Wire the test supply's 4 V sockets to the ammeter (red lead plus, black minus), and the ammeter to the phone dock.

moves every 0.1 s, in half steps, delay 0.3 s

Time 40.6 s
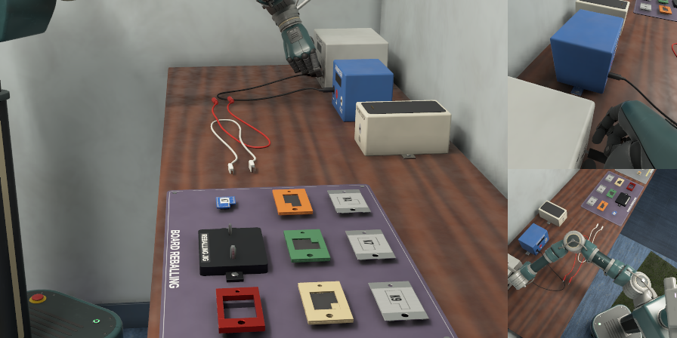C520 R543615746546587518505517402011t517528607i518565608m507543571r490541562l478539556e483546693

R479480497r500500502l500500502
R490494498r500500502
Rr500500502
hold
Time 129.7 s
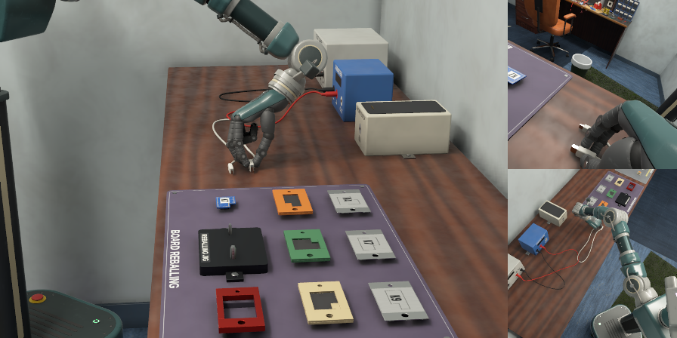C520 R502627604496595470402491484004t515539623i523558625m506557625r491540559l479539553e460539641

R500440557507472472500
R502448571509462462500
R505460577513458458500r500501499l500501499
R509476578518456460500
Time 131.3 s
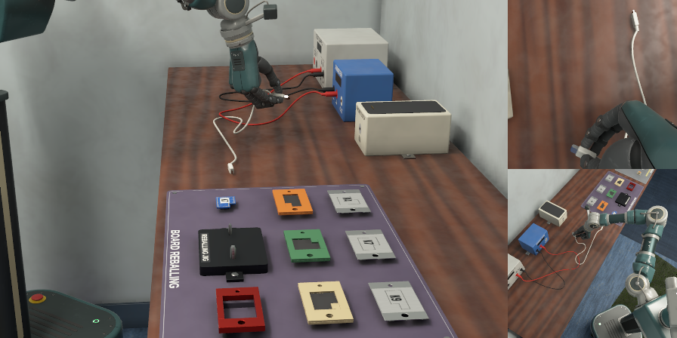C520 R517609660556551565482584449004t515539623i523558625m506557625r490542556l478542551e418536616

R551534562543458497500
R553536552536466498500
R550536538526474498500
R541526522513486499500
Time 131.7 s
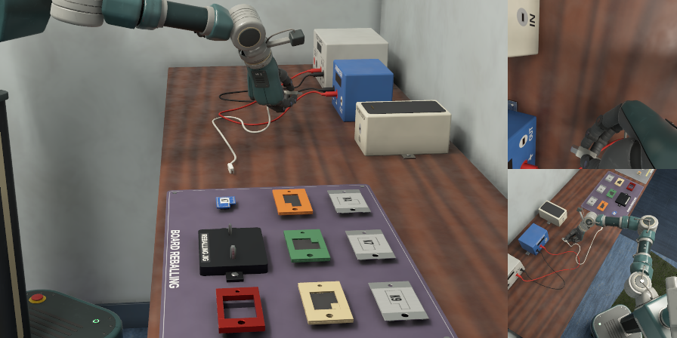C520 R527613674534523591499597476004t515539623i523558625m506557625r490542556l478542551e428560618

R528516510
R511508503
hold
hold
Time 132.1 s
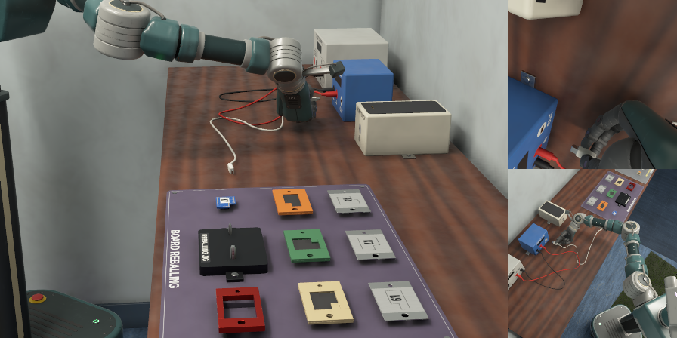C520 R536618681522511597502599488004t515539623i523558625m506557625r490542556l478542551e441568625

R496500498
R499500499
R508502500
R520502504503502500500
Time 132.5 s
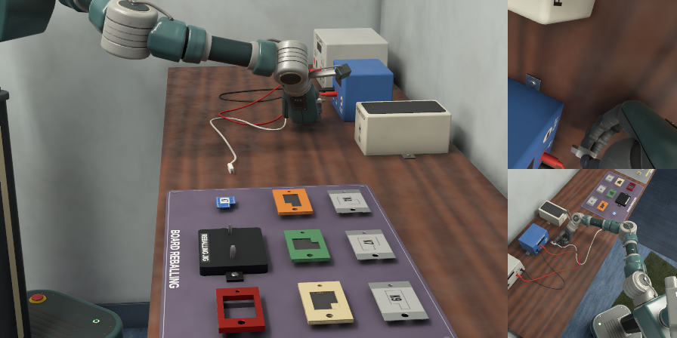C520 R537619680522512597502599488004t515539623i523558625m506557625r490542556l478541551e442568626

R525502507
R524502505
R518502502500502500500
R514500501
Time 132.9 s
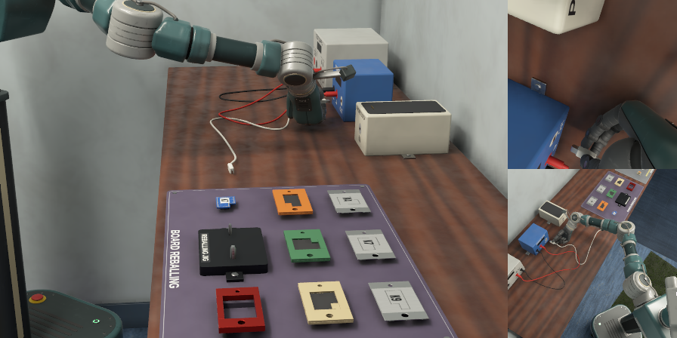C520 R542619681523510597501599489004t515539623i523558625m506557625r490542556l478541551e445569628

hold
R499500501
R494500500
hold
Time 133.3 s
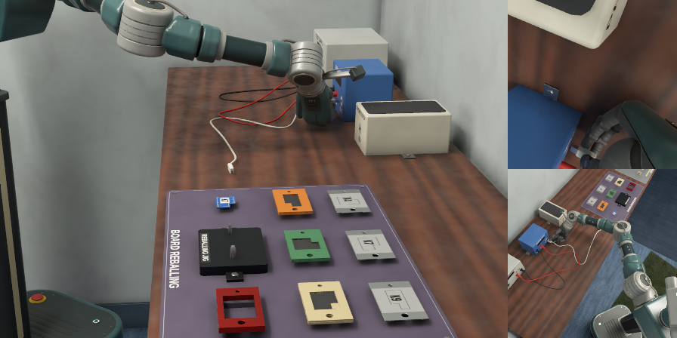C520 R545619682524511597501599489004t515539623i523558625m506557625r490542556l478542551e449568631

hold
R496502501
R497504500
R501502501
R504502502t502513495i499494497m500496498r499501499
R504502502
hold
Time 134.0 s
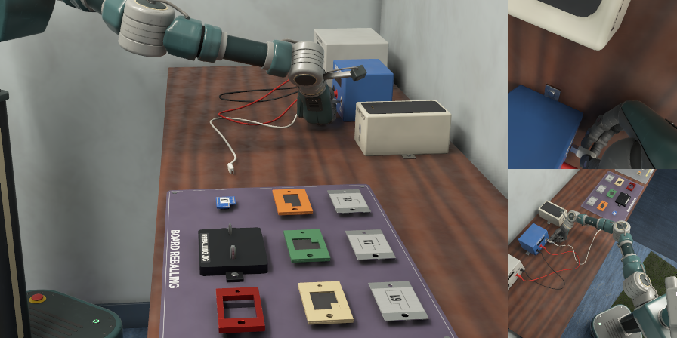C520 R545619681524511596501599489003t515539623i523558625m506556624r490542556l478542551e450568631

hold
hold
Rt503524489i498489496m499490495r500500501l500500501
Rt506538478i497481492m499483491
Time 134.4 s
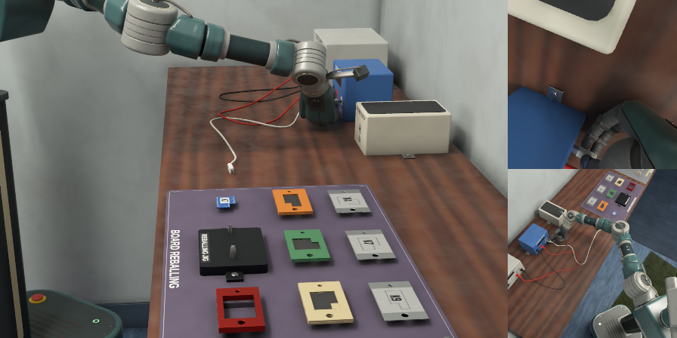C520 R546619682524511596501599489003t515539623i523558624m506556624r489543556l478542551e451568632

R501502501t507542473i496479490m498481489
R501502501m500481489
R503500503i494480490
R506500503m499481488r500501499l501500499
R506500503t508542473
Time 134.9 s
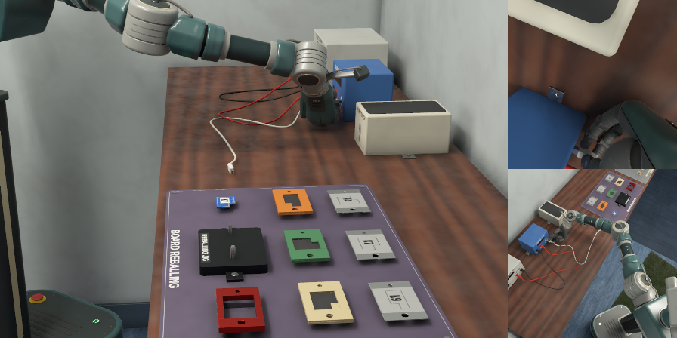C520 R547619681524511597501599488001t515540623i528556624m506556625r490543557l478542552e451568633

hold
hold
R508500506
R514500506
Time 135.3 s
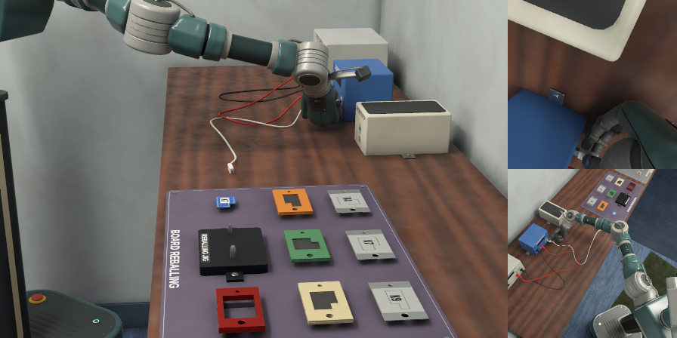C520 R548619681524511596501599488002t513540623i522557624m505556625r490543556l478542551e452568633

R518500508
R519500509
R515500508t510541473m499479487
R515500508503500497500
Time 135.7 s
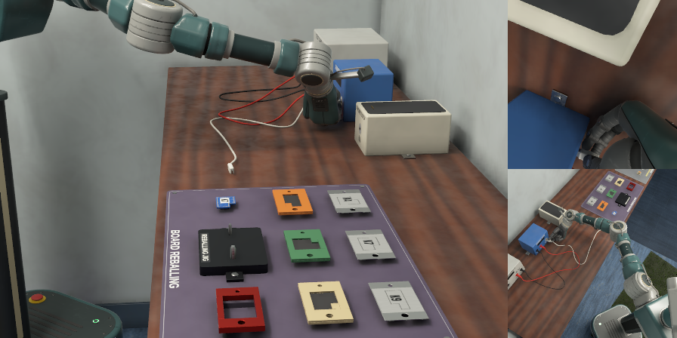C520 R549619681523511597500599488001t511540623i521556624m505556625r490543556l478542551e454568635

hold
hold
R515498511
R516496512
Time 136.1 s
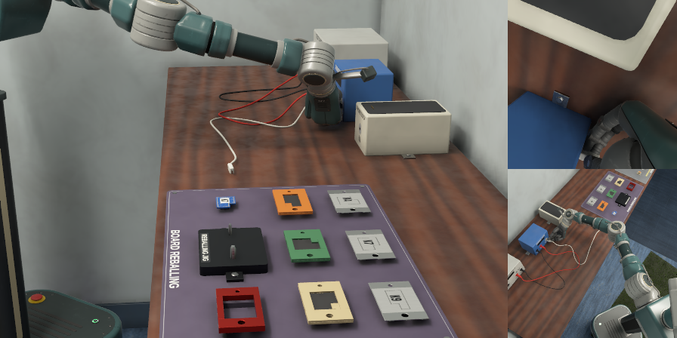C520 R549619681523512597499599488001t511540623i521556624m506556625r490543556l478542551e456567637

R519494512
hold
R519494512
hold
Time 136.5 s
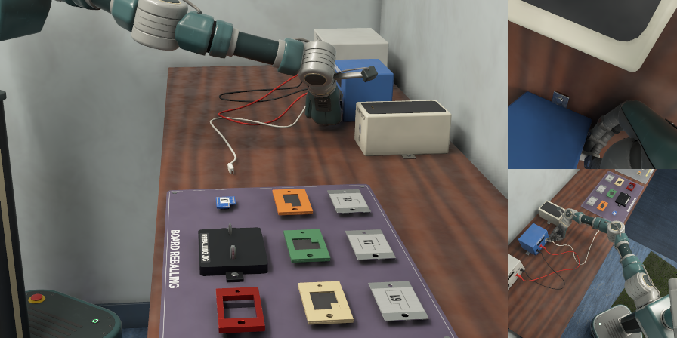C520 R550619681522512597499599488001t510540622i520556624m507556625r490543556l478542551e457567638

hold
R504498504t506523490i500490496m499489494
R490502498t501500500i500499500m500499500
R490502498t500499500i500501500m500501500e483514491
R492502500t500499500i500502500m500502500e497512500
Rt500501499i500503500m500504500
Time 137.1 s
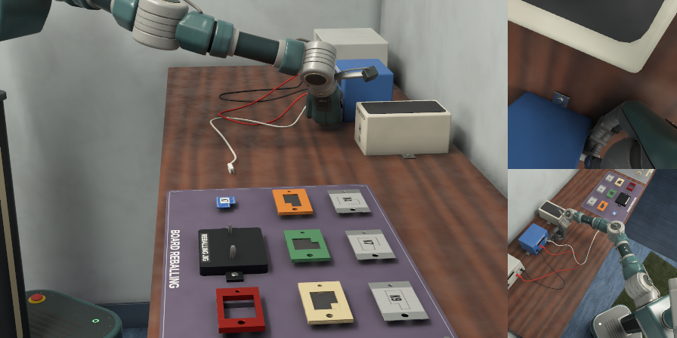C520 R549619681523511597499599488002t510540623i521556624m507556625r490543556l478542551e455568636

R492500497t500500499i500504500m500505500
R490498482t500499499i499505501m500507500
R485494465500502497500m500507499
R475482455494502497500m500507500
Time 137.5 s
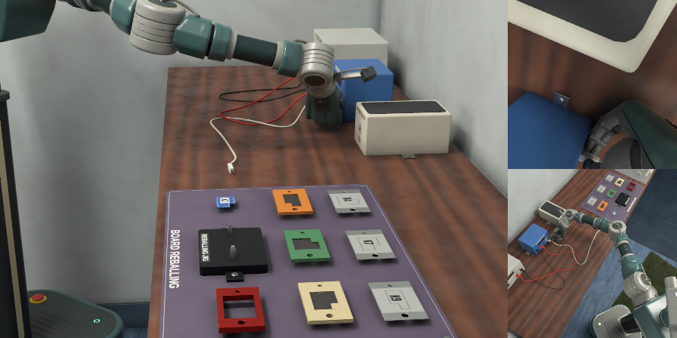C520 R549619681523511597501599488007t510536623i520558624m506556625r490543556l478542551e454568635

R468470459487500498500i500499500m501506500
R467462476479500497500t501497501i501498500r500499502l500499501
R471462491472500499500t503497501m500499500r500498505l500498505
R475464499473498497500t504497502i503500501r500499504l500499504
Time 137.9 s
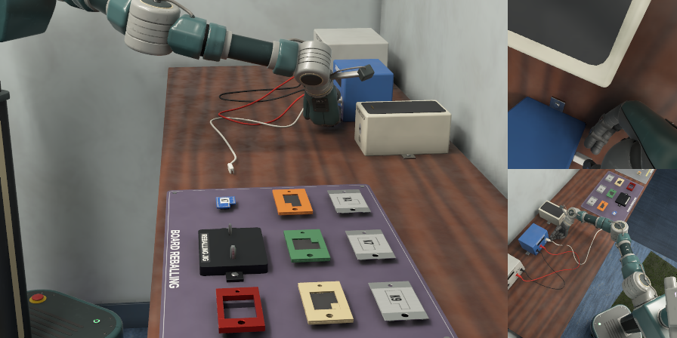C520 R546616672524515596502599484013t510535622i520562625m506564625r490543556l478542551e448566630

R479468497479498497500i503501501r500497504l501498504e492478494
R486480499487500498500t502499501i502502501r500498504l501499504
Ri501501500l501499504
Rt501500500l500501503
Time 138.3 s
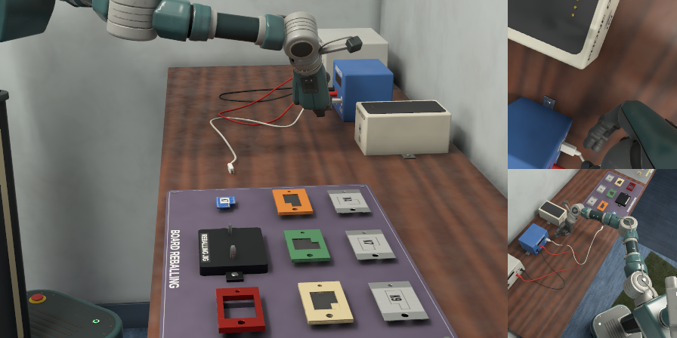C520 R541609671524533591504594465016t514532624i522561625m507563625r490541561l478540555e443558625

Rr500500502l500500502
R497502500
R503510503506500500500
R510520508510500502500r500501501
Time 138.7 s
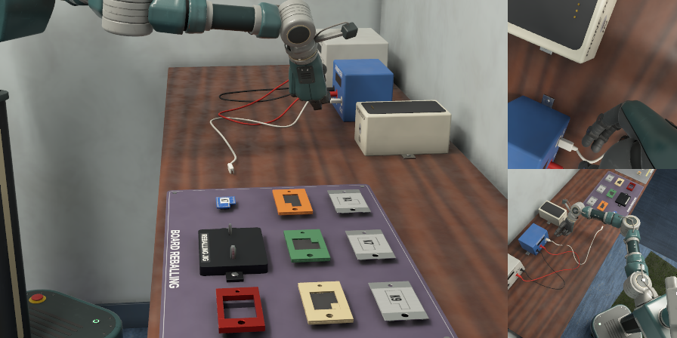C520 R540608671524535591504593463016t515531624i523562625m507563625r490540564l478539559e442558625

R515530514515500502500
R518534516521500503500
R517534522525500501500
R514530528524500503500
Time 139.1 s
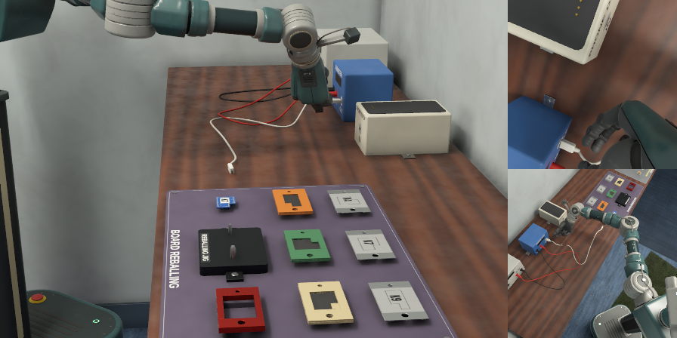C520 R543612673524529593503595470016t515531624i523562625m507563625r490540566l478539560e445560627

R507522529514500501500
R501516528506500500500
R496512525
R495508518t500503500i500497500m500499501
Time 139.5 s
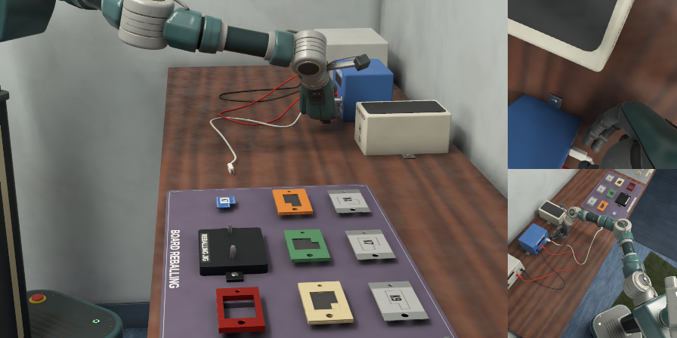C520 R547617678523514596501599485016t515531624i523562625m507563625r490540566l478539560e451566632

R494506511t500505500i500495500m500497501
R494506505t500505500i500495500m500497501
Rt500505500i500495500m500495500
Rt500503500i500494500m500495500
